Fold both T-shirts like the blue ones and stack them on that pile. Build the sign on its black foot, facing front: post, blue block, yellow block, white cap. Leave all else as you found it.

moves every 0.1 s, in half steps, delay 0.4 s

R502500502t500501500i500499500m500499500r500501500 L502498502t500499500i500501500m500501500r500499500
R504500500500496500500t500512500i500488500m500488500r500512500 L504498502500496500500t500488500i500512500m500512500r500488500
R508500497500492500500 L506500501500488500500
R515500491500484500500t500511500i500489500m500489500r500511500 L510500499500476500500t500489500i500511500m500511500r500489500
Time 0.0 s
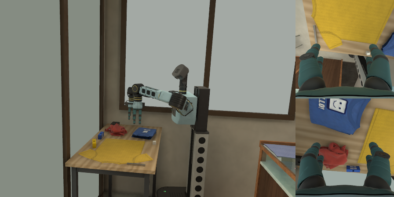C509 R465619729500600500503500400112t519434631i519566631m481566631r481434631e499575797 L481602636500600500497500600112t519566631i519434631m481434631r481566631e544559595

R521500486500476500500t500511499i500490499m500490499r500510499 L512502499500466500500t500489500i500511500m500511500r500489500
R524500482500472500500t500511500i500490500m500490500r500510500 L514506497500458500500t500489500i500511500m500511500r500489500
R526502480500468500500t500511500i500489500m500489500r500511500 L516508497500456500500t500489500i500511500m500511500r500489500
R524504478500468500500t500512500i500489500m500489500r500511500 L516512495500454500500t500489500i500511500m500511500r500489500
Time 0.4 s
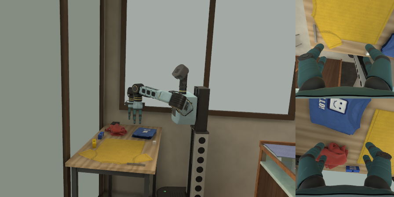C509 R466619728500600500507500400092t519446631i519554632m481554632r481446632e499575796 L481602636500600500492500600093t519554631i519445631m481445631r481555631e544559595

R524506478500468500500t500512500i500489500m500489500r500511500 L517514493500454500500t500489500i500511500m500511500r500489500
R524508476498468500500t500512500i500489500m500489500r500511500 L517518493500452500500t500489500i500511500m500511500r500489500
R524508476498468500500t500511500i500488500m500488500r500512500 L517520491500452500500t500489500i500512500m500512500r500489500
R524510474500468500500t500505500i500488500m500488500r500512500 L517524491500452500500t500495500i500510500m500510500r500490500
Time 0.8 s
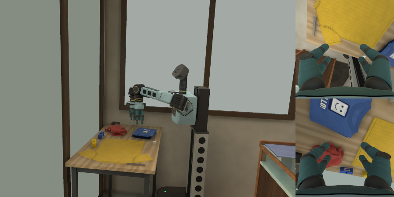C509 R469620725500600501522500403066t519460631i519543631m481543631r481457631e498575795 L483603636500600500470500595067t519541631i519457631m481457631r481543631e546561594

R522510474500468500500t500504500i500495500m500495500r500505500 L517526491500452500500t500496500i500505500m500505500r500495500
R522512472500466500500i500498499m500498499r500502499 L515528489498454500500t500497499i500503499m500503499r500497499e513512493
R522514472500466500500t500507499i500493498m500493498r500507498 L515530489498454500500t500493498i500508498m500508498r500493498e515516491
R522516472500468500500t500501499i500498499m500498499r500502499 L515532489500454500500t500499500i500502500m500502500r500498500e513524491
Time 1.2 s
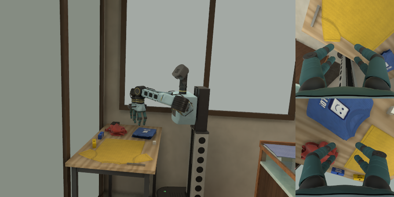C509 R473621721500600500539500408040t519473631i519529632m481529632r481471632e498576793 L485607634500600501447500585042t519528632i519470632m481470632r481530632e548564592

R523518470498468500500t500504499i500493499m500493499r500507499 L517534489500452500500
R521518468498468500500t500498501i500501501m500501501r500499501 L517536487500452500500
R521520468498468500500t500498501i500501501m500501501r500499501 L517540485500452500500
R521520468500466500500 L515542485500452500500i500499500m500499500
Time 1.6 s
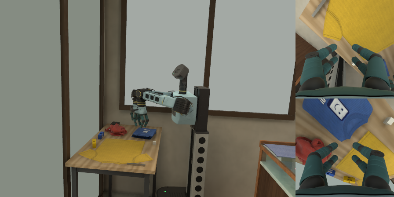C509 R476623717500600501554500416030t519478631i519524630m481524630r481476630e497577789 L487611632500600500428500569031t519523630i519476631m481476631r481525631e551567591

R519522467500468500500t500499500 L515544485500454500500
R519524465500468502500 L515544485498454500500
R519524465500468502500e496504474 L515546483498454500500
R519526465500466500500 L517548483498452500500
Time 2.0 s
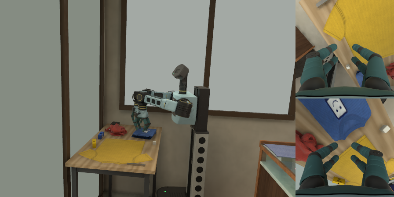C509 R479626711500600500568500427032t519476631i519524631m481524631r481476631e496579786 L490617630500600500412500548035t519525631i519474631m481474631r481526631e554571589

R519526465500466500500 L517548483500452500500
R517528465498468500500 L515550483500452500500
R517530465498468500500 L515552483500452500500
R517532465498468500500 L515554483500454500500
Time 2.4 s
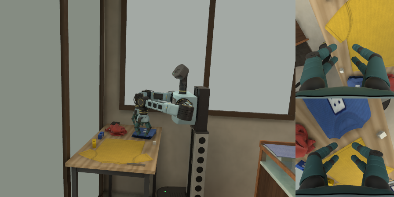C509 R482630706500600500580500439032t519476631i519524631m481524631r481476631e495580781 L492625627500600500403500525036t519525631i519474631m481474631r481526631e557576588

R517534463500466500500 L515554483500454502500
R517544461500464502500 L516560481500454502500
R516558459500462502500 L516570479498452502500
R516572459500462500500 L516578479500454500500
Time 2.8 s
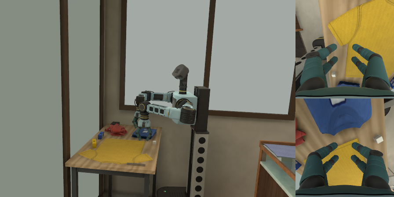C509 R484635700500600500589500454032t519476631i519524631m481524631r481476631e495582776 L494633624500600500400500500036t519525631i519474631m481474631r481526631e561580587

R513582461498464500500 L514582479500458500500
R513578467498468500500 L514576481500464500500
R510566473498474502500 L511564483500470500500e506502499
R508546483498482502500 L509544489498480500500e502498498
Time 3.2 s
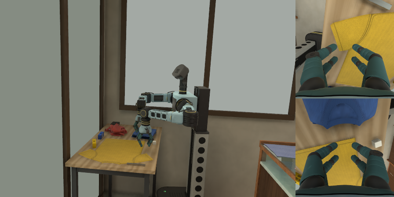C509 R486643694500600501596500472032t519476631i519524631m481524631r481476631e495586770 L496643621500600500403500475036t519526631i519474631m481474631r481526631e564584587

R505526490 Le500496498
L504510498
L502502500500498502500
hold
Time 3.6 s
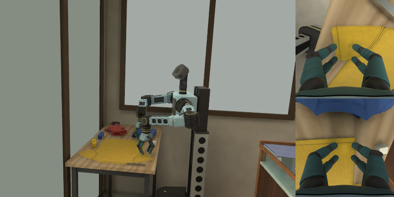C509 R488654689500600500599500487032t519476631i519524631m481524631r481476631e496591765 L497654618500600500409500458036t519526631i519474631m481474631r481526631e566585587

hold
L502498502
hold
hold
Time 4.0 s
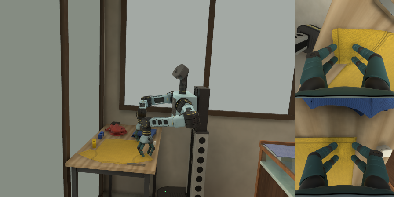C509 R488656688500600500599500489032t519476631i519524631m481524631r481476631e496592764 L498656618500600500410500456036t519526631i519474631m481474631r481526631e566585587

R504498504 L504496504
hold
hold
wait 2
R502504502 L502504502
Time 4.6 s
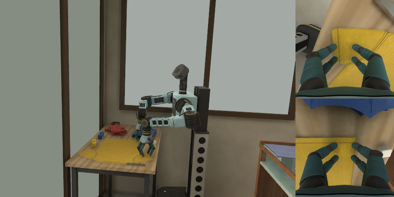C509 R488655688500600500599500489032t519476631i519524631m481524631r481476631e496592765 L498655618500600500410500456036t519526631i519474631m481474631r481526631e566585587

R502514502 L502514502
R502522502 L502522502
R502524502 L502524502
R502522502 L502520502
R502516502 L502514502
R502510502500500500500 L502510502
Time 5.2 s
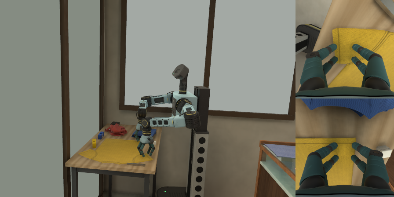C509 R488657688500600500599500489032t519476631i519524631m481524631r481476631e496592765 L498657618500600500410500456036t519526631i519474631m481474631r481526631e566585587

hold
hold
R502504502
Lt500501500
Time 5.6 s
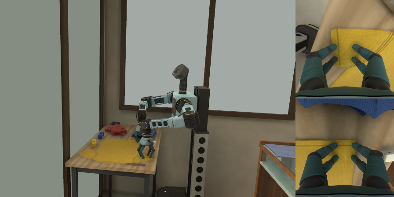C509 R488659689500600500599500489032t519476631i519524631m481524631r481476631e496594764 L498659618500600500410500457036t519526631i519474631m481474631r481526631e565585587

Ri500501500 L502504500r500500499
Rm500501500
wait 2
Rt500505500i500496500m500495500r500505500 Lt500495500i500505500m500505500r500496500
R500504502 L498504500
R498504502t500505500i500495500m500495500r500505500 L496504500t500495500
R496502502t500505500i500495500m500495500r500505500 L496504500t500495500i500505500m500505500r500496501
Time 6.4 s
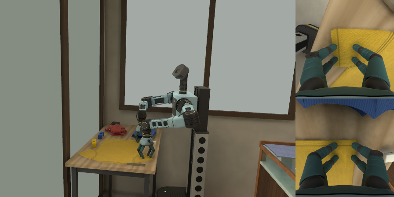C509 R488659689499600500599501489032t519475631i519524631m481524631r481475631e497594764 L498659618500600500410500456036t519526631i519474631m481474631r481526630e565585587

R494502501t500505500i500495500m500495500r500505500 L496504500t500495500r500496501
R494504501t500505500i500495500m500495500r500505500 L496504498t500495500i500504500m500504500r500496500
R494504501t500505500i500495500m500495500r500505500 L494504497t500495500i500504500m500504500r500495500
R496504502t500505500i500495500m500495500r500505500 L494502497t500495500i500504500m500504500r500495500
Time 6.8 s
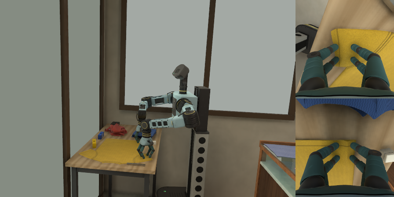C509 R488659689499600500599500489023t519480631i519519631m481519631r481480631e497594764 L497659618500600500410500456026t519521631i519478631m481478631r481522631e564585587

R496504502t500505500i500495500m500495500r500505500 L494504497t500495500i500504500m500504500r500495500
R496502502t500505500i500495500m500495500r500505500 L496504498t500495500i500504500m500504500r500495500
R496504504t500505500i500495500m500495500r500505500 L496504498t500495500i500504500m500504500r500495500
R496504504t500505500i500495500m500495500r500505500 L496502498t500495500i500504500m500504500r500495500
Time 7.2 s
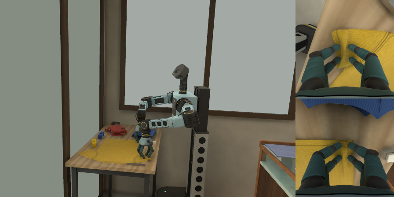C509 R487659689500600500599500489011t519486631i519514631m481514631r481486631e497594764 L496659618500600500410500456016t519515631i519483631m481483631r481517631e564584587

R496504504t500505500i500495500m500494500r500505500 L496504498t500495500i500498500m500498500r500495500
R496504502t500505500i500494500m500494500r500505500 Lt500495500r500495500
Rt500501499i500496499m500493499r500506499 Lt500495500r500495500
Rt500500499i500498499m500496499r500507499 Lt500495500r500495500
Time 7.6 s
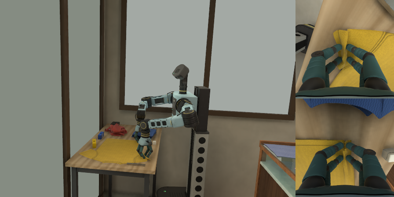C509 R486659689500600500599500489002t519491631i519510631m481510632r481490631e497594764 L495659617500600500410500456006t519509631i519487631m481487631r481512631e563584587

R500504502r500508499 Lt500495500i500499501r500495500
Rt500509496i500487494m500486493r500512494 Li500499501r500495500
Rt500518491i500473485m500472483r500525484 Lt500500499r500495500
Rt500526485i500463474m500461472r500536473 Lt500489494i500516494m500515494r500486492
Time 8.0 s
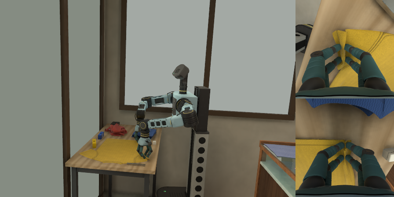C509 R485659689500600500599500489002t519491632i519510632m481509633r481491632e497594764 L495659617499600500410499457003t519504631i519484630m481485630r481506631e562584587

Rt500526484i500461472m500460470r500538471 L504504502t500480488i500529485m500529486r500474482
Lt500475483i500537477m500537477r500467472
hold
hold
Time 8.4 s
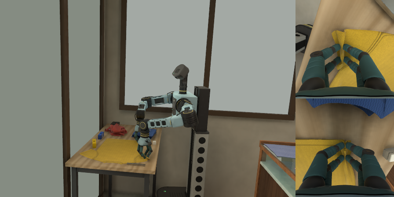C509 R485659689500600499599500489000t519493631i519509632m481508632r481492632e497594764 L495659617500600500410500457002t519502631i519484631m481484630r481502631e562584587

R500500502 L500492502500502500500
R500496502 L496482502500506500500
R498492504 L490466503500510500500
R498486504 L486452503500516500500
R496482506 L480446504500520500500
R494480505500500498500 L475444506500522498500
R492478505500500496500 L469448505500524496500
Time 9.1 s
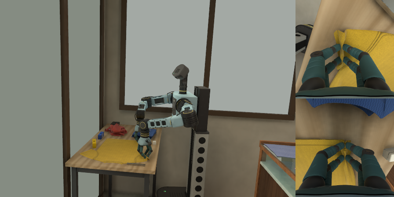C509 R485659689500600500599500489000t519493631i519508632m481508632r481492632e496593764 L494658617500600500409500458000t519501631i519484630m481485630r481501630e562584587

R488478505501500492500 L463450505500526496500
R486480505501500492500 L459454505500528496500
R483480507499500490500 L457456506500528496500
R481482506499500490500 L453460506500528496500
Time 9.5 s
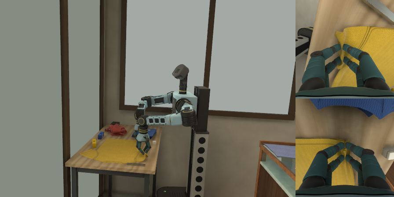C509 R484657689501600500599499489000t519493631i519508632m481508632r481492632e496592765 L491651617500600500406500467000t519501631i519484630m481485630r481501630e560582587

R479484506499500490500 L451466508500530496500
R477488506499500490500 L447476508500532496500
R477494506499500490500 L447486508501534494500r500468473
R477496508499500490500 L445492507501534494500
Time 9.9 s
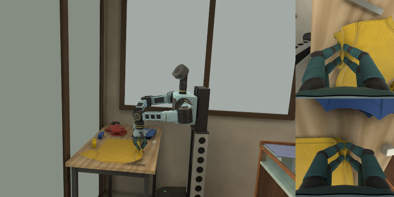C509 R482653690505600500599495489000t519493631i519508632m481508632r481493632e496592764 L485644617503600500402503481000t519501631i519484631m481485630r481501630e552578589

R477498508499500490500 L445496507501534494500
R477500508499500490500 L445500509501534494500
R475502506499500492500 L447504510503534494500
R477502506499500492500 L449508510503534494500
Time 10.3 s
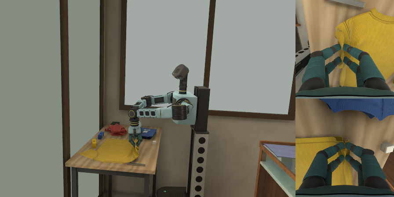C509 R478652690511599500599489489000t519493631i519508632m481508632r481493632e496592763 L477640618506600500400506498000t519501631i519484631m481485630r481501630e543574592

R480502504499500492500t500526484 L453510508502530496500
R482502504499500494500 L461510507500526496500
R486502505498500496500 L469508505500520498500
L482504504
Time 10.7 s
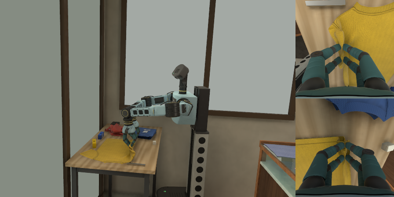C509 R474652691516599499598484489000t519493631i519509632m481508632r481493632e497592761 L468640619510599500402510516000t519501630i519484631m481485630r481501630e533572596

hold
hold
hold
hold
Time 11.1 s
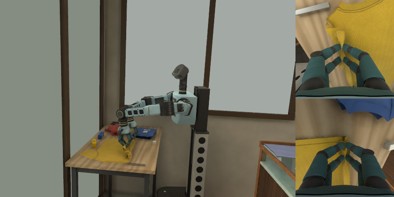C509 R471652691520598498597480490000t519493631i519509632m481508632r481493632e497593759 L462642620513599499405512529000t519501630i519484631m481485630r481501630e527572600

hold
hold
L504498500
hold
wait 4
